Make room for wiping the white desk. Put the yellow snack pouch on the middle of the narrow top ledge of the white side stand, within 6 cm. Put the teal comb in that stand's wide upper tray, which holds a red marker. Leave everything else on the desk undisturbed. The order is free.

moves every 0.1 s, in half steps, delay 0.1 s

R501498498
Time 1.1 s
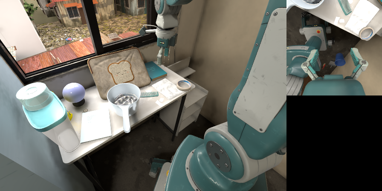C543 R518572377500600499543500590070

B505500500
B517500500
B530500500
B534500500
B525500500
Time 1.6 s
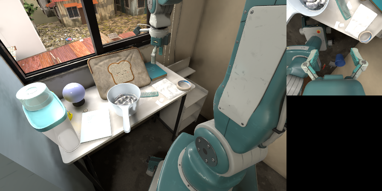C543 R511572381500600499543500590070

hold
hold
R503496499
hold
hold
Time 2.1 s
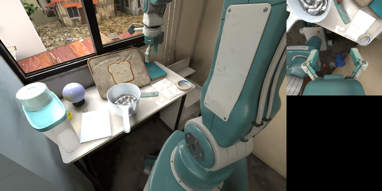C543 R507572382501600499543500590070

R482500495500488500500
R462504492500474500495
R439510487500456500500
R420512484500444500492
R406514481500436500500
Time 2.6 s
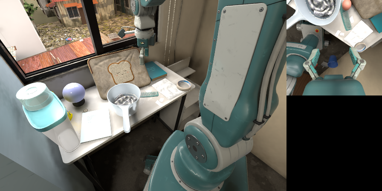C543 R497573381501600499521500598064

R401516479500432500496
R401516479501430503500
R403516480501430503496
R400514481499430502500
R400514481500430500496
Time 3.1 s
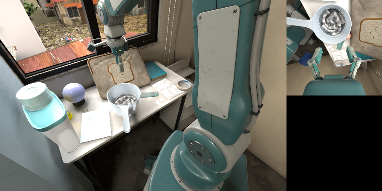C543 R471578376501600500459500591055

R402516482500430500500
R402516482499430502496
R400516481499432502500
R403514480501432503496
R403514480499430502500
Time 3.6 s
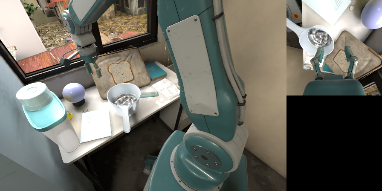C543 R444583371501600500413501549045

R403514480499430502496
R402516482499432502500
R402514482501432503496
R402514482501430503500
R405516481500432500497
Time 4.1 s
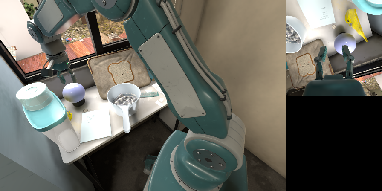C543 R417588366500600500401500486035

R411520481500436500500
R422526485499444502500
R450528491499464502500
R478528496499482502500
R496514499
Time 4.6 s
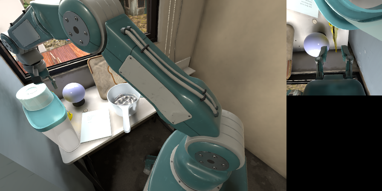C543 R397595362501600500418500442033

R502502501
hold
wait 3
R504494500
hold
hold
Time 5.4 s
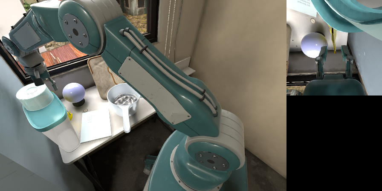C543 R397596362500600500419500441033

R504496501
hold
R502498501
R501510503
R500524504
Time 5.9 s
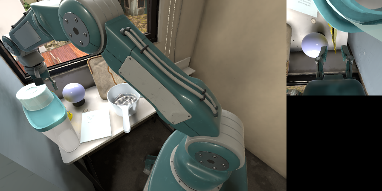C543 R397596362500600500419500441033

R502538507500502500500
R502546507
R500544506500502500500
R500532504
R501516503
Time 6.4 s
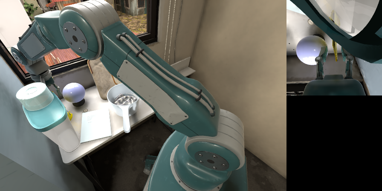C543 R397607364500600500418500442033

hold
hold
R502496501502500501468
hold
hold
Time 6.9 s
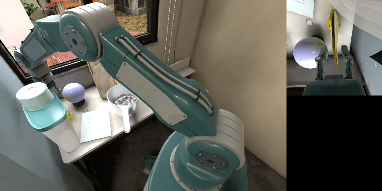C543 R397609364500600500418500442031

hold
hold
hold
hold
hold
R499478504
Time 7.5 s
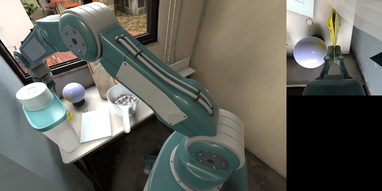C543 R397609364500600500418500442002

R495456507
R491434512
R489422513
R488412515
R492412516498502499500
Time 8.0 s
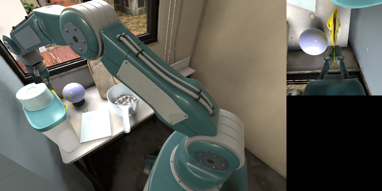C543 R394595367500600500418500442002

R509414516498508499500
R530418516500516500500
R561434513500524500500
R588458510500532500500
R603470510500536500500
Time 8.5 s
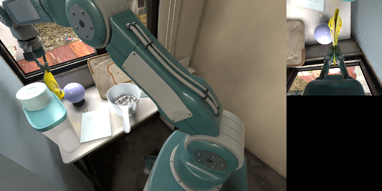C543 R402575371500600500411500455002

R604472508500538500500
R604474508500538500500
R604474508499536497500
R602474507499536497500
R602474507500538500500
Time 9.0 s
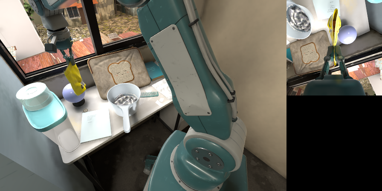C543 R429569372500600500401500487002

R599474506500536500500
R590476506500532500500
R567482504501524498500
R544486502501516498500
R523492502
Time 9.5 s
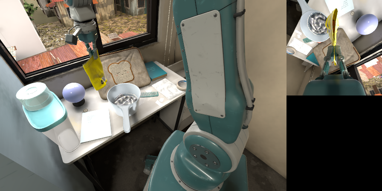C543 R451564374500600500401500516002

R508496501
hold
hold
hold
hold
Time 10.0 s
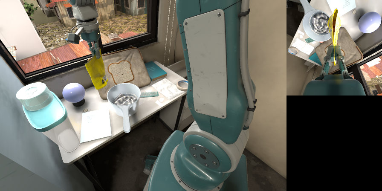C543 R453563374500600500401500517002

hold
hold
hold
hold
hold
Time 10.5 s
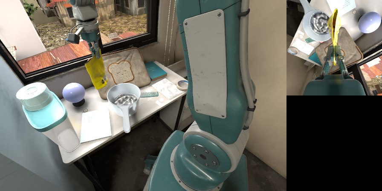C543 R453563374500600500401500517002

B499499499
B493495489
R503496499 B483489473
B472481457
B463475444
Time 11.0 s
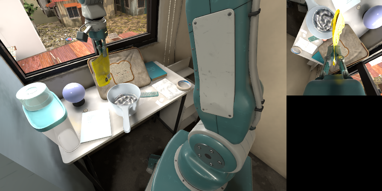C543 R462563378501600501403500522002

B458472436
B456472433
B458475436
R500496496500500500500 B464479444
R498496495 B473484456
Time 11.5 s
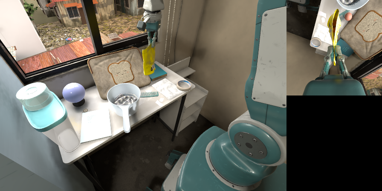C543 R512563398500600500410500544002

B483490472
B494495489
B500492499
B503481502
R506498502 B502466501
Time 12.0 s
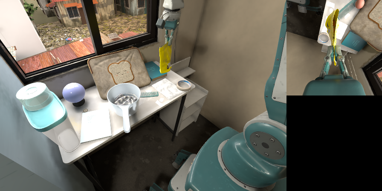C543 R526563401501600500414500550002

B502452500
B501443500
B501439501
B502437501
B502437500
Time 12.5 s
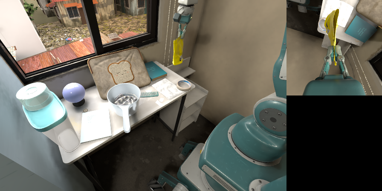C543 R547563421500600500414500550002

B502439500
B502442500
B502449500
B502458500
B501469500
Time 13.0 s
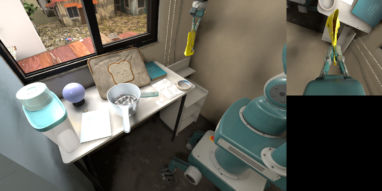C543 R568563444500600500413500550002

B501480500
hold
hold
hold
hold
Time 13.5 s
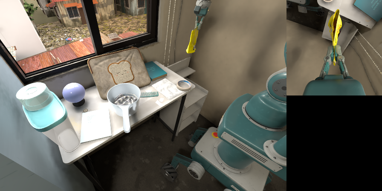C543 R572563448500600500413500550002

hold
R504498501 B500500500
hold
hold
R505510510500502500500
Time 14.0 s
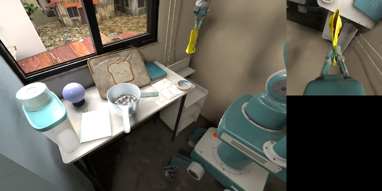C543 R572563448500600500413500550002

R509526527500506500500
R514544548500512500500
R517556562502514501500
R520568570502516501500
R520570572500516500500
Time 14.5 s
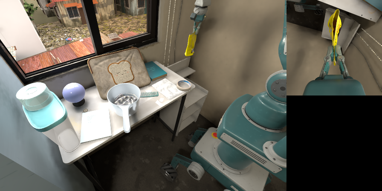C543 R575574460500600500418500557002

R521570574500516500500
R521572574502516501500
R521570574502516501500
R519570574502516501500
R521572574502518501500
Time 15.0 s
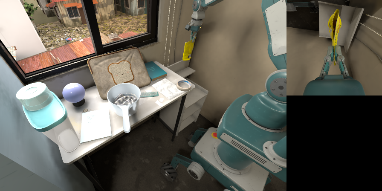C543 R580594480500600499428500569002

R519572574502518501500
R518574571500516500500
R514578565501514498500
R510584557503510499500
R504590546502508501500
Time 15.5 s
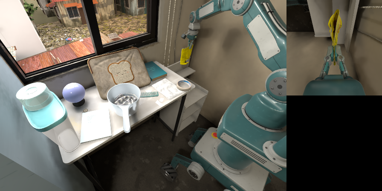C543 R584616499501600499438501579002

R500590534502506501500
R495584524502504501500
R494564515
R495542507
R497518501
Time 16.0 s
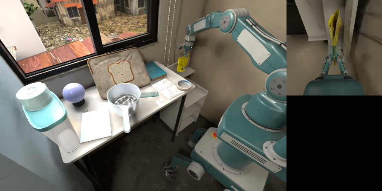C543 R584637506500600500441500581002

hold
hold
hold
hold
hold
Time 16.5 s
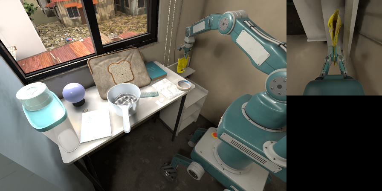C543 R584639506500600500441500581002

R499494497
hold
hold
hold
R500510496
R500522496
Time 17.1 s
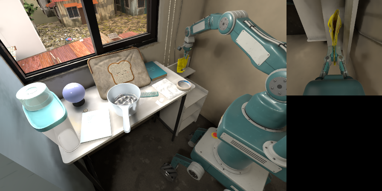C543 R584639506500600500441500581002

R500530496
R499530497
R497528497
R498522495
R500510496
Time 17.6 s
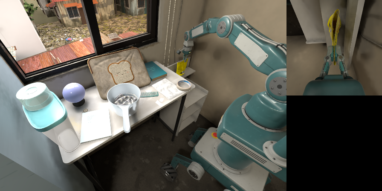C543 R583647506500600500441500581002

R501500498
hold
R501498498500502500500
hold
R501496498
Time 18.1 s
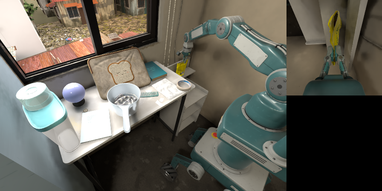C543 R583649506500600500442500581002

hold
R501496498500500500530
hold
hold
hold
hold
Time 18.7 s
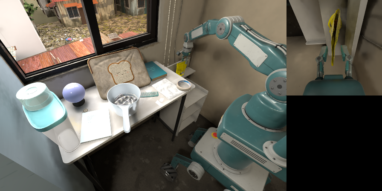C543 R583649506500600500442500581032

hold
R501494498
R501482498
R499468497500500500503
R499452497
R499446497500500500504
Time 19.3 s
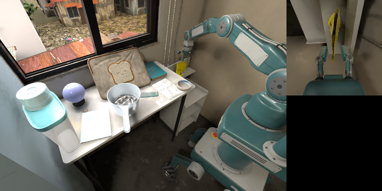C543 R583645506500600500442500581034

R501452498
R501466498
R501480498
hold
hold
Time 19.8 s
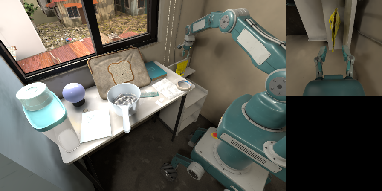C543 R583636506500600500442500581036

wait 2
R488492480500502500500
R475486460500504500503
R459476439502508501500
R448472424502512501504
R439468412500514500500
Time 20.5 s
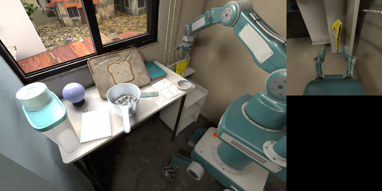C543 R577633496500600500446500584040

R436470409498514499500
R437472407500514500500
R437474407500514500503
R437474407500514500500
R436474409498512499500
